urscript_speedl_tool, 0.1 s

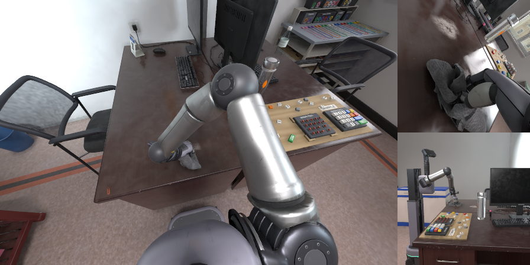R -62 560 268, 1 100 1, 73 -1 68, 0, tips 15 40 101, 20 48 105, 3 45 104, -10 42 103. Base. Camera 573, 0 82 57, 100 0 0

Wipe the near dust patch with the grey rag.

speedl(in_tool([0.127, -0.119, -0.001, 0.00, 0.00, 0.00]), a=5)
rq_move(255)
set_thumb([0.000, 0.000, 0.000])
set_index([0.000, 0.000, 0.000])
set_middle([0.000, 0.000, 0.000])
set_ring([0.000, 0.000, 0.000])
set_base([0.000, 0.000, 0.00])
